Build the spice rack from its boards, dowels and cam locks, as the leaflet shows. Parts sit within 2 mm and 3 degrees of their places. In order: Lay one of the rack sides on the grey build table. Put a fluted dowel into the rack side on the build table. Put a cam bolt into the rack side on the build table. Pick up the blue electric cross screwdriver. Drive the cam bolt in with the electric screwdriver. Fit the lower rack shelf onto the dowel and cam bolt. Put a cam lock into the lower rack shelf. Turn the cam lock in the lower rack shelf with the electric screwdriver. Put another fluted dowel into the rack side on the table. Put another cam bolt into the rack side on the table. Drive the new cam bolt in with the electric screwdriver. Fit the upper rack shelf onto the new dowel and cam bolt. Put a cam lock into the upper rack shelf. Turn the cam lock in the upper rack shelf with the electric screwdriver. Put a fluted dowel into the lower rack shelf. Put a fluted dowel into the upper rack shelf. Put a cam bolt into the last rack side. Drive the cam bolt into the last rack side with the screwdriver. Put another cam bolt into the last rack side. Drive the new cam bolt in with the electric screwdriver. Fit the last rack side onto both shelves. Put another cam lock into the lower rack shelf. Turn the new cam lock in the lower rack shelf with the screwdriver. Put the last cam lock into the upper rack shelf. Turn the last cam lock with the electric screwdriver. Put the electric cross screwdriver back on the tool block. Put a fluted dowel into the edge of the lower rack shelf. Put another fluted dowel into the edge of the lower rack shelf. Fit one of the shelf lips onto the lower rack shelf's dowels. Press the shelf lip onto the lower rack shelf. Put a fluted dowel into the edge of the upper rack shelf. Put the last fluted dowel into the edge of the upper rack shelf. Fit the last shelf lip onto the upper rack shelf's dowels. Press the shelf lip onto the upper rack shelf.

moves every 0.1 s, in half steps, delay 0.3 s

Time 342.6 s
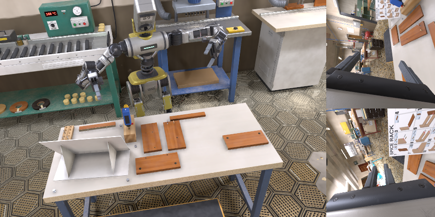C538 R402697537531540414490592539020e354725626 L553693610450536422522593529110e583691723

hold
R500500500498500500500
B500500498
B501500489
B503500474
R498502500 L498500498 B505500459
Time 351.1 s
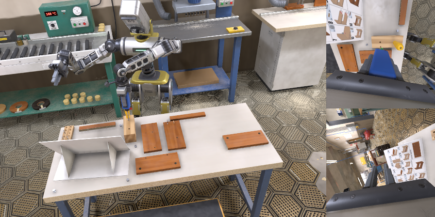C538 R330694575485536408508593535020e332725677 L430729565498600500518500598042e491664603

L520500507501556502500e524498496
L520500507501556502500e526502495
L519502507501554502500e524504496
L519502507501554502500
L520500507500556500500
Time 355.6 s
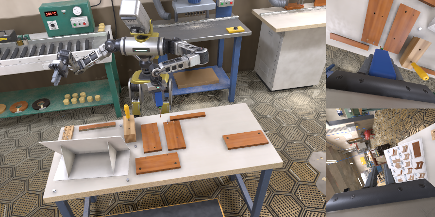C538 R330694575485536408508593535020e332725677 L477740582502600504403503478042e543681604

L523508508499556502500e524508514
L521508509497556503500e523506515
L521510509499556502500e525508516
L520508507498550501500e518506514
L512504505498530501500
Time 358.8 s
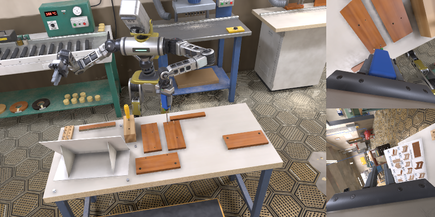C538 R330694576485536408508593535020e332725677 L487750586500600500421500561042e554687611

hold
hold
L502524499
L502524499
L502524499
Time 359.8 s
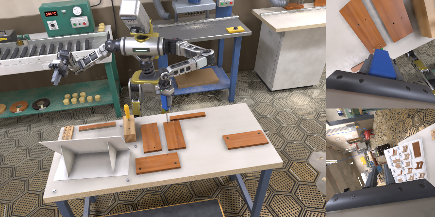C538 R330694576485536408508593535020e332725677 L487751586500600500421500561042e554687611

hold
L502524499
hold
L502526499
hold
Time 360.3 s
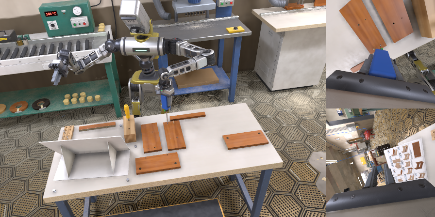C538 R330694576485536408508593535020e332725677 L487751586500600500421500561042e554688611

hold
hold
hold
hold
hold
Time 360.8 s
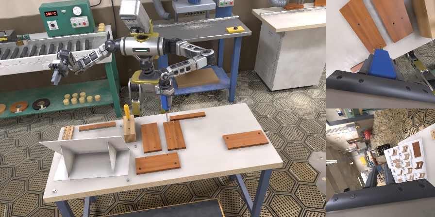C538 R330694576485536408508593535020e332725677 L487751586500600500420500560042e554688611

hold
hold
hold
hold
hold
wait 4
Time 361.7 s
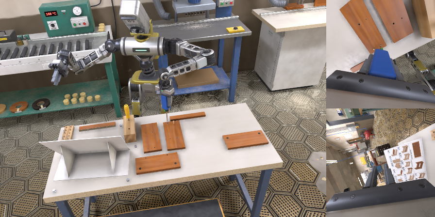C538 R330694576485536408508593535020e332725677 L487751586500600500420500560042e554688611

hold
L502520501
L502514501
L502512501
hold
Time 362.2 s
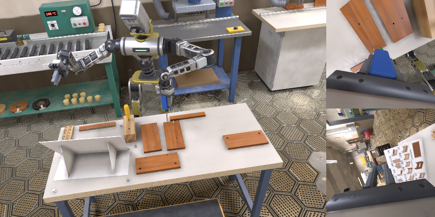C538 R330694576485536408508593535020e332725677 L487751586500600500420500560042e554688611

hold
L502512499
hold
L502498499
L502476499
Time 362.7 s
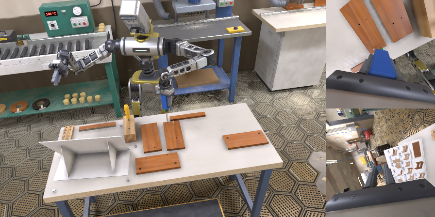C538 R330694576485536408508593535020e332725677 L487751586500600500421500561042e554688611

L502452491494500502500
L500442475486496508500e512472513
L499456457477494516500
L499480442466494521500
L499496434457494526500
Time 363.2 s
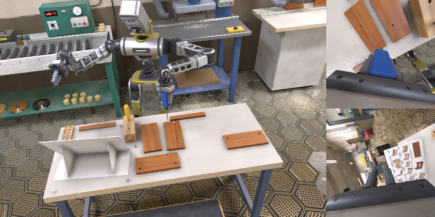C538 R330694575485536408508593535020e332725677 L488744584498600497421501562042e555686612

L497500433453496527500
L497498433451500525500
L497494435448506522500
L497490441447508520500
L498486447449510520500
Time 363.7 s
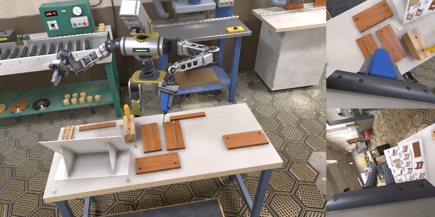C538 R330694575485536408508593535020e332725677 L487740567478590461418504557042e563687619

L500482454449514518500
L502476462448516514500
L507472473449518511500
L514470484453518510500
L523468492458518507500
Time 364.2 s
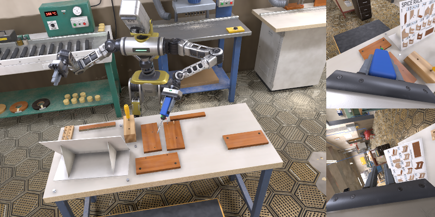C538 R330694575485536408508593535020e332725677 L487737552459556428422518560042e570695628

L529464499461518502500
L532464504468516498500
L531468508476512494500
L531468508480510495500
L529470507484508494500
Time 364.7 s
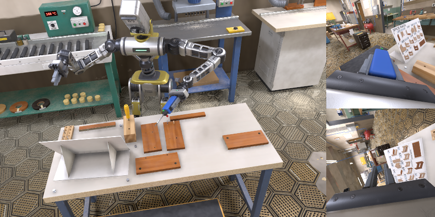C538 R330694575485536408508593535020e332725677 L492729549444524421430537561042e576700638

L528472505492506492500
L524470506496504491500
L522472505497502490500
L518480504498500492500
hold
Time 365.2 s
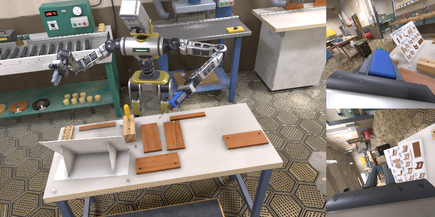C538 R330694575485536408508593535020e332725677 L501721551437516424439551561042e579698648

L500494500
hold
hold
hold
L501496498499500498500
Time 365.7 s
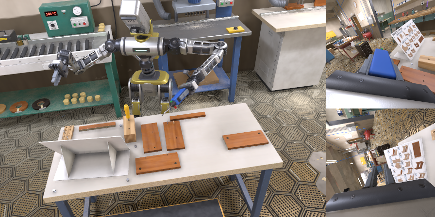C538 R330694575485536408508593535020e332725677 L504718552437517424442554560042e580695651

L503492495
L505490495e502496499
Re499498502 L505490495499498498500e499488498
Re499498502 L503488495e499488496
L505486495498500499500e502498499
Re496502499 L507486494497500497500e499490498
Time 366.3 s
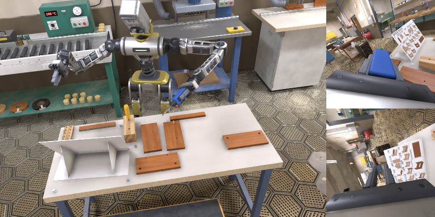C538 R330694575485536408508593535020e332725677 L505716551437517424442555560042e580694651

L506488492e499492498
Re498500501 L501484489499500498500e497482490
L501484487503502495500e494480487
L500482485503502495500
L500482484503500495500
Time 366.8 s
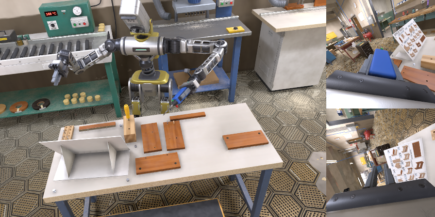C538 R330694575485536408508593535020e332725677 L506714549438517424443557559042e580692650

L496480478505502495500
L498472476506504490500e489474476
L505458480509504479500e489468482
L518448489511502470500e492464492
L534446512505496474500e507500519
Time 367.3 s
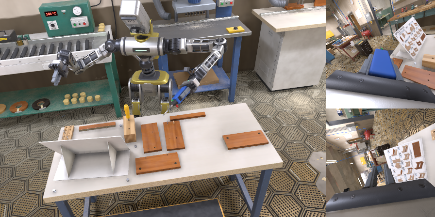C538 R330694575485536408508593535020e332725677 L506710545437523426447557563042e579686646

L545460536499492482500e519542539
L545474544495492489500e520560542
L533482537497496495500
L514492521
hold
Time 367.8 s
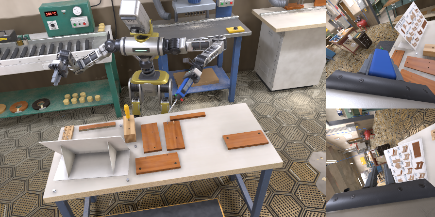C538 R330694575485536408508593535020e332725677 L512699546446541427459563566042e579685648

L498500501498500501500
hold
hold
B499500501
B494500507
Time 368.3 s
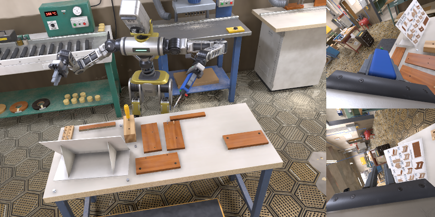C538 R330694575485536408508593535020e332725677 L517697551448541425459566564042e581692652

B484500519
B471499532
R503496503 L504496507 B460498545
L504496507 B452498555
B445497563
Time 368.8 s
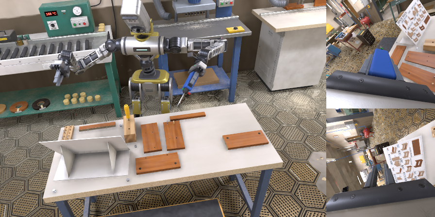C538 R336695575489536407507593536020e333725677 L523697557451541423457565562042e582692659

R502498502 B440496568
L500496504 B437496572
B436496572
B438496570
R498502500 B443496566
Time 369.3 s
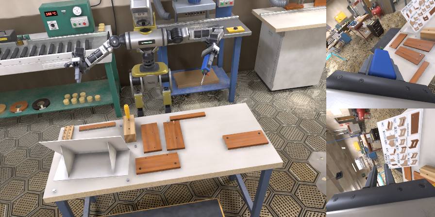C538 R368694580510536407498593536020e340725678 L554697607470541414444566550042e587692715

B449497559
B457498550
L499500498 B466498539
R499502498 L497500495 B477499527
R497502497 B489500513
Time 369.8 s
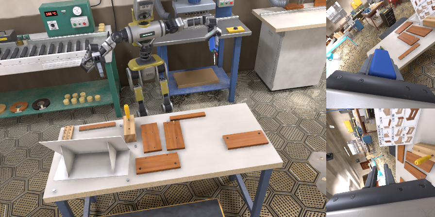C538 R399694594533536413489593534020e348725681 L572697667493541409433566534042e577692782

R497502497 L500500494 B500500506
B510500509
B519501518
B527501528
B535501537
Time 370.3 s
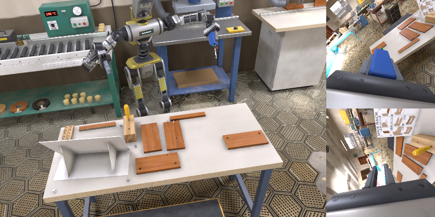C538 R408694597540536416487593533020e351725683 L575697683500541409430566529042e570692803

R503500499 L502500501 B543502544
B549502551
B555503557
R503500499 B560503562
B564504566
